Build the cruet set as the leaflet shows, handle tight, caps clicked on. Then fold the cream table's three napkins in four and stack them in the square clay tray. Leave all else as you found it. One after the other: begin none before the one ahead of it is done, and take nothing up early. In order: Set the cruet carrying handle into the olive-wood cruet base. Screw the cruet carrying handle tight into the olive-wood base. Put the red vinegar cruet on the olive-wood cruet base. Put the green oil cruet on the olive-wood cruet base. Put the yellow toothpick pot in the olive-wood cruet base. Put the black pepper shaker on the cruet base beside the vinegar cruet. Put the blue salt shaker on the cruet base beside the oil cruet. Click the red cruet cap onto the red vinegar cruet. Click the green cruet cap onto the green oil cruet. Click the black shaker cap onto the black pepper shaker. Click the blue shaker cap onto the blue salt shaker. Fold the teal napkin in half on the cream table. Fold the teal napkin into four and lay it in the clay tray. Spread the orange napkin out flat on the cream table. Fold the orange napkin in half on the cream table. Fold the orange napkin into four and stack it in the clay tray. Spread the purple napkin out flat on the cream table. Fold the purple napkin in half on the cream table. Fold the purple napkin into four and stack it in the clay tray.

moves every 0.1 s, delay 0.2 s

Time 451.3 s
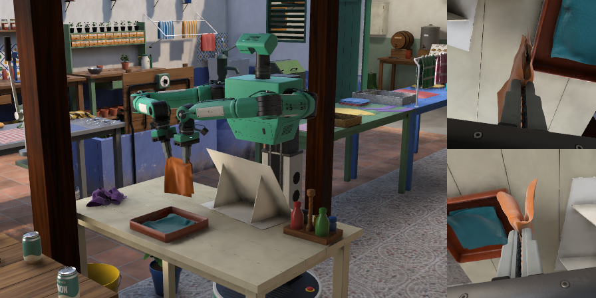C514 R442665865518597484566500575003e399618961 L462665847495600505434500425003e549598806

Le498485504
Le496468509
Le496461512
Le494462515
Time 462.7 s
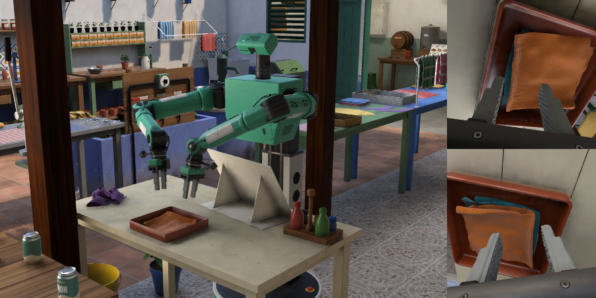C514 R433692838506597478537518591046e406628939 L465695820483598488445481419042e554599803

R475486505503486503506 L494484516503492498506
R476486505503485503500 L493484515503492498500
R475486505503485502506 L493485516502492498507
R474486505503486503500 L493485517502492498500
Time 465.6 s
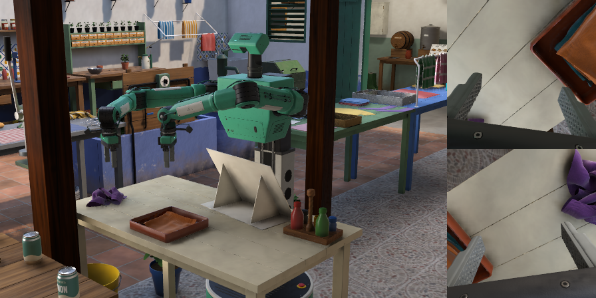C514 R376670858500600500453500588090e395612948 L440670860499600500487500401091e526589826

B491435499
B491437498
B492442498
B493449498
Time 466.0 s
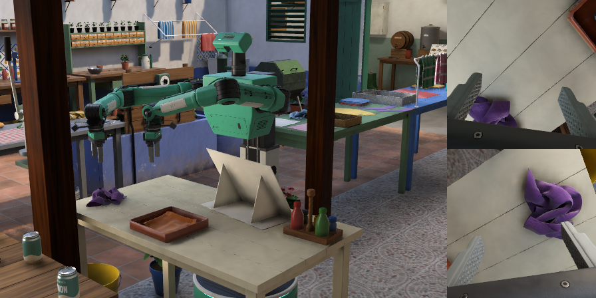C514 R357670879500600500453500588090e377612969 L421670881500600500487500401091e508589846

B495459499
R503498498501500500500 B496471499
B498484500
hold
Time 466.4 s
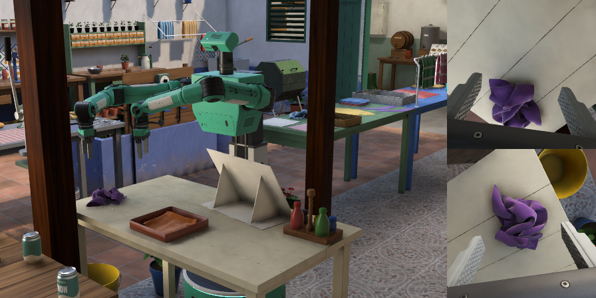C514 R343670895500600499454500589090e362612985 L407670896500600500486500401091e493589862

hold
hold
hold
hold
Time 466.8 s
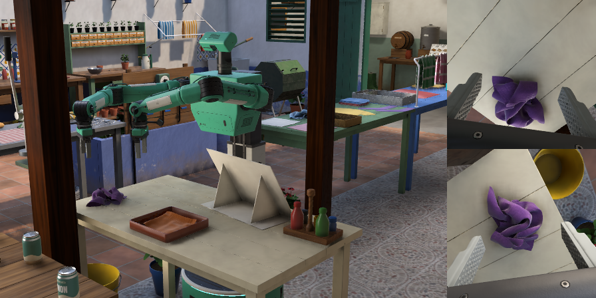C514 R342669896500600500454500589090e360612988 L406670897499600500486500401091e490589865

hold
hold
hold
hold
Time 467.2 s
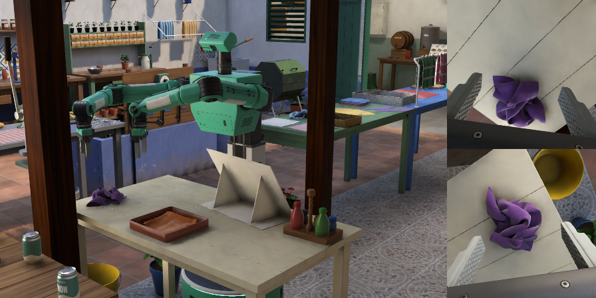C514 R341670897500600500454500589090e360612988 L405670898500600500486500401091e490589865

hold
R507503502500500500493
R514509504500500500481
R522515506
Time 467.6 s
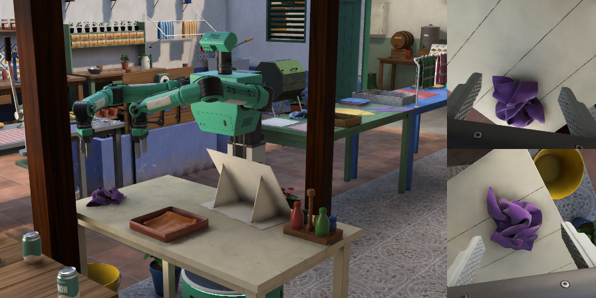C514 R342670896500600500454500589090e360612988 L406670897500600500486500401091e490589865

R528519508500500500486
R532522509
R533523508500499500486
R533524508
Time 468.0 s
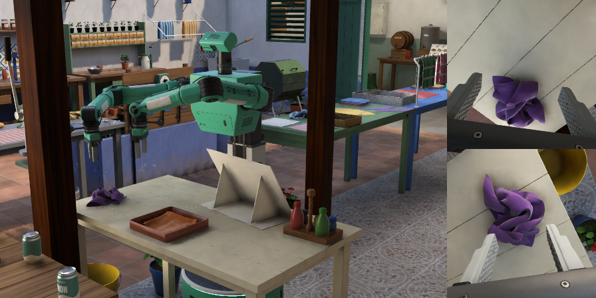C514 R351677899500600500454500589057e359615991 L406670897500600500486500401091e490589865

R532526508500500500494
R528530507
R523533506
R516533504
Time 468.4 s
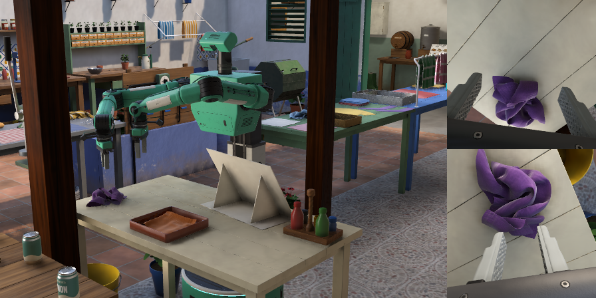C514 R364688902500600500453500588037e358620994 L406670897500600500486500401091e490589865

R512530503500500500497
R508524503
R506516501
R504507501
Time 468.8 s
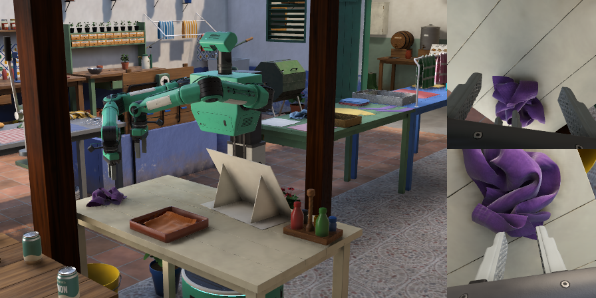C514 R370702904500600500453500588034e359627994 L406670897500600500486500401091e490589865

hold
hold
hold
R501505500499499500500
R501511499
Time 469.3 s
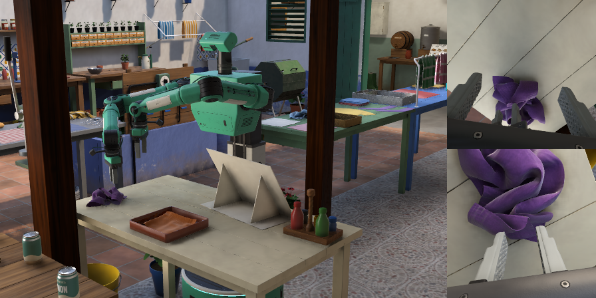C514 R371705904500600500453500588034e359629994 L406670897500600500486500401091e490589865

R501515500
R501515500
R501513500
R501509500
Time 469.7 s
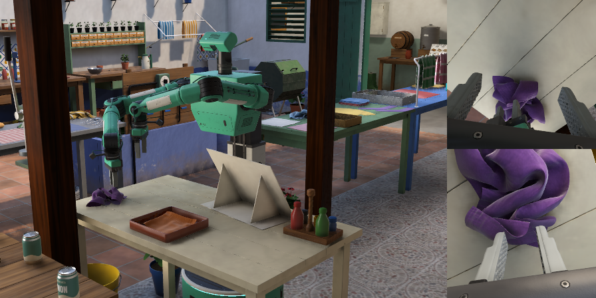C514 R371710904500600500452500588034e360631994 L406670897500600500486500401091e490589865

R501504500
hold
hold
R502499500500500500486
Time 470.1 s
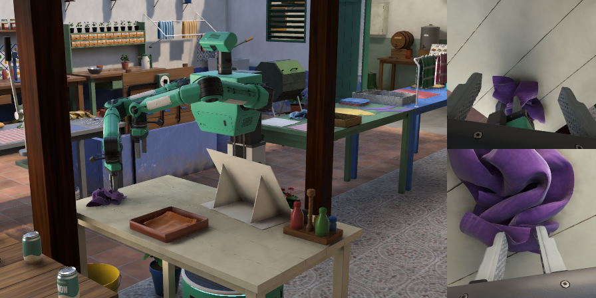C514 R370713904500600500452500588034e360633993 L406670897500600500486500401091e490589865

hold
hold
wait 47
R501499501500500501490
R501499501500500501490
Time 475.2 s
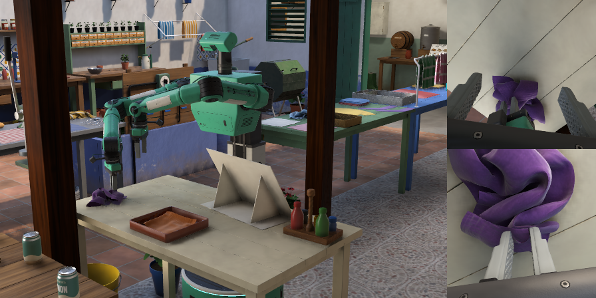C514 R370713904500600500452501588020e361633993 L406670897500600500486500401091e490589865

R501498500500500500493
R501498500500500500495
hold
R502499500500500500495
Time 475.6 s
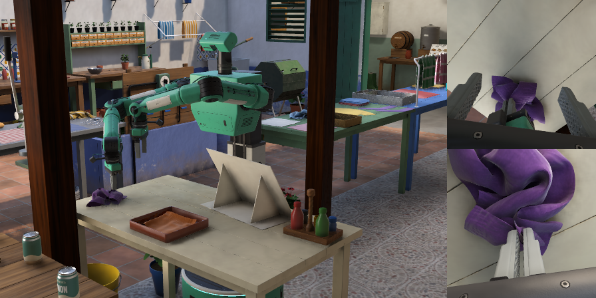C514 R370713904500600500452500588003e360633993 L406670897500600500486500401091e490589865

hold
hold
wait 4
R500495501
R497490501
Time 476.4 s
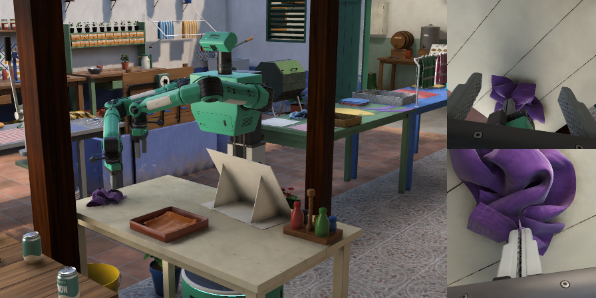C514 R370713904500600500453500588002e361633993 L406670897500600500486500401091e490589865

R495483500
R493479500e498488498
R492476500
R492475500
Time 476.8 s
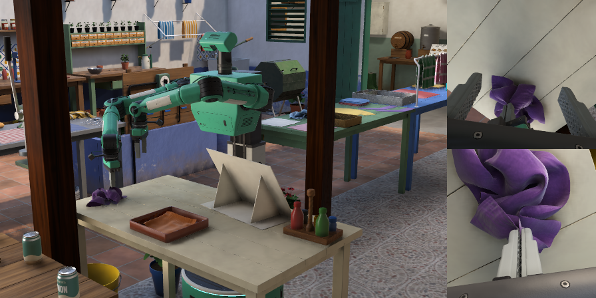C514 R369709904500600500452500588002e360632994 L406670897500600500486500401091e490589865

R493477500
R494479500501501500500
R496485500
R497489500
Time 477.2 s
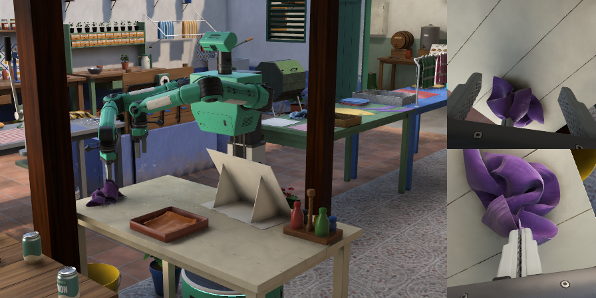C514 R365699904500600500453500588002e359626995 L406670897500600500486500401091e490589865

R499494500
hold
hold
hold
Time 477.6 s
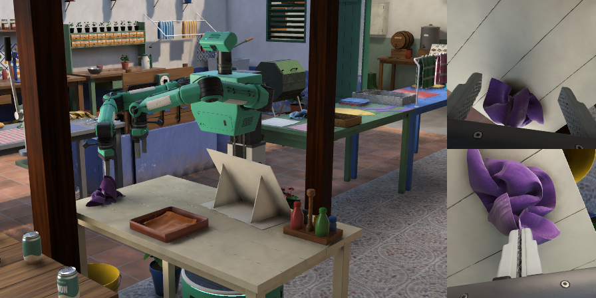C514 R363696904500600500453500588002e358624995 L406670897500600500486500401091e490589865

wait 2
R499499502500501499500 L499503502500500501496
R496500504500504498500 L497507504500500501490
R493501506501506497500 L494512507500500502500
R491502507501508496500 L491515509500500503494
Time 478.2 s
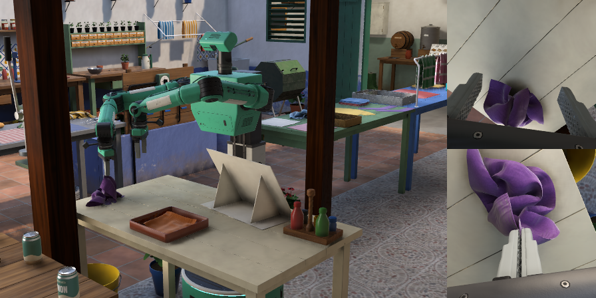C514 R363696904501600500454500589002e358624995 L405670898499600500486500401087e489589865

R489502508502509496500 L490518511501500503500
R488502508502510495500 L489518511501500503493
R489503507502510495500 L489519510500500504500
R490504508501510495500 L489519510500500504493e489512508
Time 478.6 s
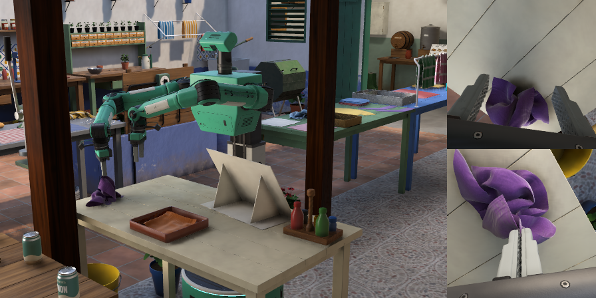C514 R359697907506600502464501593002e358625997 L401676901496600501486500401075e486593867

R491505508501510496500 L490519511500500504500
R492505507501510496500 L490519511501500503494
R493506506501510495500 L489518511501500503500
R494507505500511495500 L489519510500500504493
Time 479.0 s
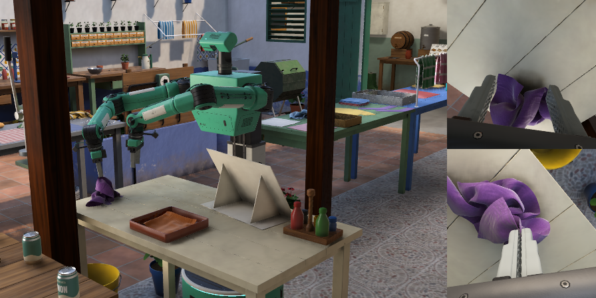C514 R354699910514599503478501597002e358627999 L396685905491600501487500401061e482598870

R495507505500511496500 L489519511500500504500
R495507506500510496500 L490518511500500503495
R495507505500509496500 L491517510501500503500
R496506504500508496500 L492515508501500503500e491512509
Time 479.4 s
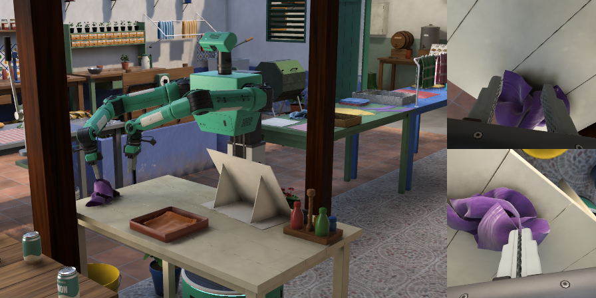C514 R351703912521598501493501600002e358630999 L391693909487599502487500401048e478605873

R498504503501507497500 L494511506500500503500e492509508
R499502502501505498500 L496506505e495506506
L499503503
R501499501 L501500501500500501497
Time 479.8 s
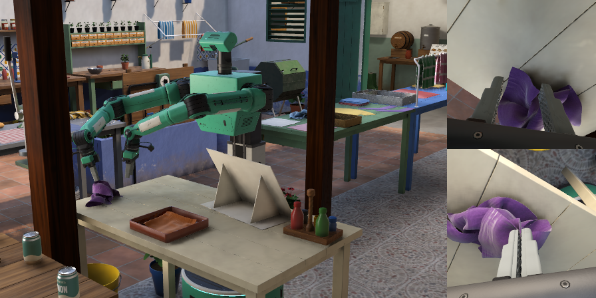C514 R348705914527596498505500600002e358632999 L387700913484599502486500401043e474609876

hold
hold
L501499500
hold
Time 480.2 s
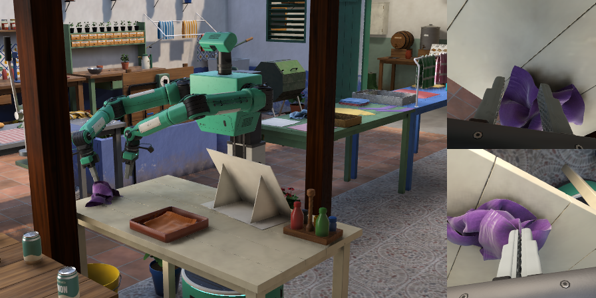C514 R348706914527596498506500600002e358632999 L386701914482598502486500401040e474610877

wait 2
L500502500500503500500
L498504499501506501500
R501499500 L495507498501509501500
L493509497501512502500
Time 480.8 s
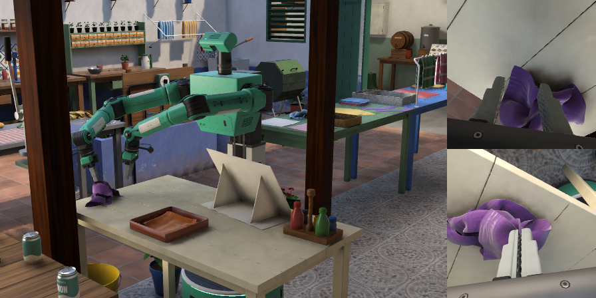C514 R348706914527596498506500600002e358632999 L385702914483598503484500401040e474610877

L491511498501514502500
L491512498501515502497
L491512499501515502500
L491512498501515503500
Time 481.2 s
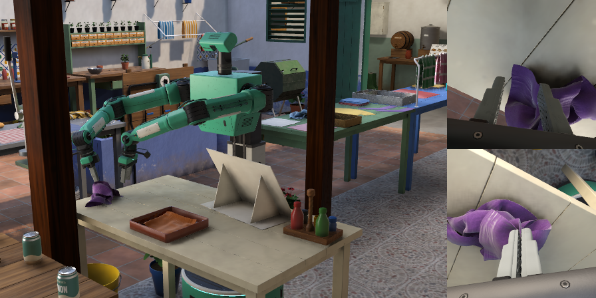C514 R348706914527596498506500600002e358632999 L382706912481598507467501406040e474616877

L491512498501515503500e495517509
L491511497501514502500e494517511
L492510498501513502500
L494510499501512502500
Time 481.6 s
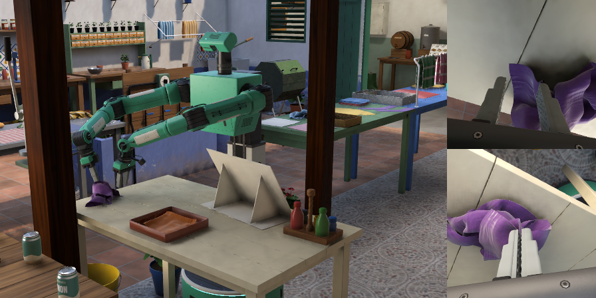C514 R348706914527596498506500600002e358632999 L377712911481597513447501415037e472624880

L495507499501509502500
L497504499501506501500
L499501499500503501500
hold
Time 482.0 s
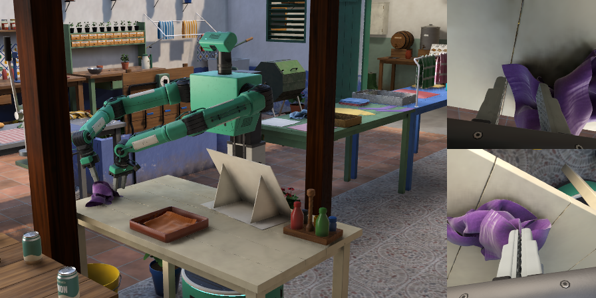C514 R348706914527596498506500600002e358632999 L374716911481597517434501424037e471630883

hold
hold
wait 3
Le494494505
Le491485507
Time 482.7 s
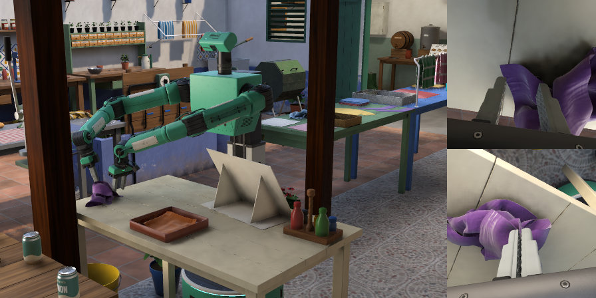C514 R348706914527596498506500600002e358632999 L374716910481597518433500426037e471631883

Le490479509
L502498500500500500500e488480511
Le489480512
L502499500e488483514
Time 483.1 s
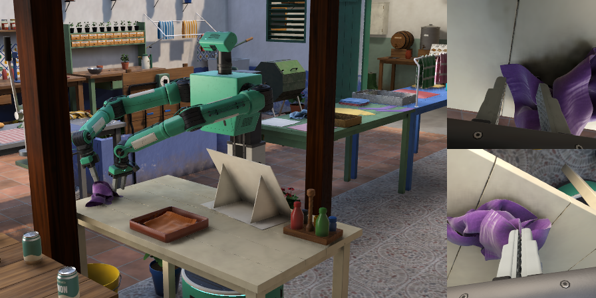C514 R348706914527596498506500600002e358632999 L374716910481597518433500426037e469625885

Le490485514
L502498500e491488513
Le495495508
hold
